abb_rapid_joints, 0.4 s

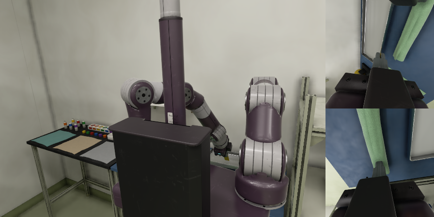R joints -8 35 42 77 0 26 -82, 466 -135 868, 1 0 -100, 100 -1 1, 0. L joints -31 -5 92 58 -90 19 25, 488 22 943, 64 1 -77, -77 -1 -64, 1. Torso joints 761. Base. Camera -503 -240 1480, 82 51 -27, 51 -86 -6
T_ROB_R: MoveAbsJ [-7.6,34.8,41.8,76.5,0.1,26.3,-82.3], vmax, fine, tool0;
T_ROB_R: g_MoveTo 0.0;
T_ROB_L: MoveAbsJ [-30.6,-5.1,91.9,57.8,-89.9,19.3,24.7], vmax, fine, tool0;
T_ROB_L: g_MoveTo 1.5;
Set_torso [761.5];
Set_base [0.0,0.0,0.0];

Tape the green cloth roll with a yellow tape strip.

T_ROB_R: MoveAbsJ [-7.6,35.0,42.9,75.3,0.1,26.3,-82.3], vmax, fine, tool0;
T_ROB_L: MoveAbsJ [-41.7,7.3,86.7,53.3,-88.7,25.3,33.1], vmax, fine, tool0;
T_ROB_L: g_MoveTo 0.0;
Set_torso [763.6];
Set_base [0.1,-0.1,0.0];
